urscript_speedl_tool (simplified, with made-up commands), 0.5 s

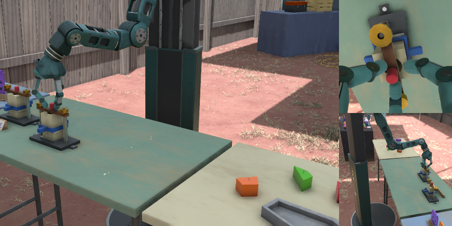R -383 418 1303, 0 100 0, 97 0 23, 28, tips 0 -23 152, 20 11 152, -19 11 153. Base. Camera 555, 1 32 95, 100 -2 0

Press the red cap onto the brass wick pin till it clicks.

speedl(in_tool([-0.013, -0.004, 0.001, 0.00, -0.01, 1.19]), a=5)
rq_move(206)
set_thumb([0.000, 0.000, 0.000])
set_index([0.000, 0.000, 0.000])
set_middle([0.000, 0.000, 0.000])
set_base([0.000, 0.000, 0.000])
